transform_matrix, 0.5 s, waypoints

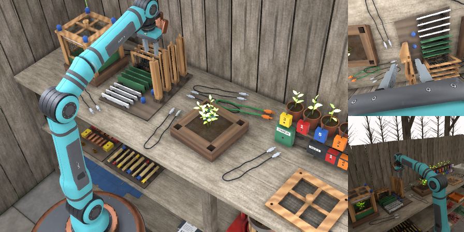R 639 22 1160, 0 0 -100, -8 100 1, 46. Base. Camera -479 -1197 2298, 51 52 -69, 65 -76 -9
matrix: -0.997 -0.083 -0.003 0.639 -0.083 0.997 0.005 0.022 0.002 0.005 -1.000 1.160; gripper: 0.046
base: 0.000 0.000 0.000

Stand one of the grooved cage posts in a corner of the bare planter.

matrix: -0.996 -0.092 -0.003 0.640 -0.092 0.996 0.003 0.019 0.002 0.003 -1.000 1.087
